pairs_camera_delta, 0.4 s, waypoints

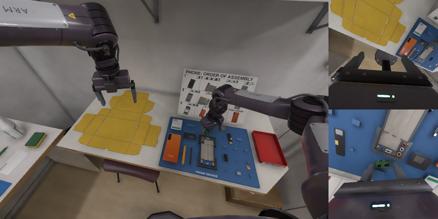R 257 124 794, 0 68 74, -97 19 -17, 56. L -176 -34 526, 0 68 74, 99 -10 9, 110. Base. Camera 703, 0 -67 -74

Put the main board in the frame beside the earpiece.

R: position x=+0 y=+8 z=+11 | L: position x=+0 y=+0 z=+0 rotation rx=-0.1 ry=+0.0 rz=+0.0 | base forward=+0 left=+0 turn_left=+0.0
